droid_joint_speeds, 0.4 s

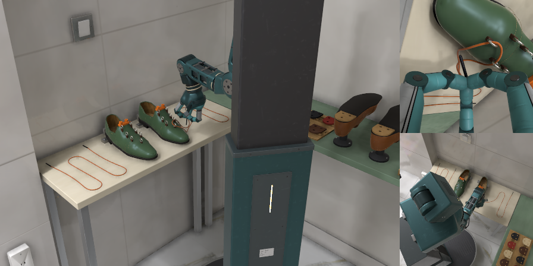R joints -30 4 91 -7 -108 -5, 403 162 74, 41 17 -90, 72 54 43, 0, tips 0 -7 136, 7 4 137, -6 4 136. Torso joints 829. Base. Camera -1230 386 934, 86 -14 -49, -17 -99 -1

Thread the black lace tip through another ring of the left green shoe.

[0.08, 0.19, -0.13, 1.01, 0.13, 1.87, 1.00, 0.000, 0.000, 0.000, 0.000, 0.000, 0.000, 0.000, 0.000, 0.000, 0.000, 0.000, 0.000, 0.000]
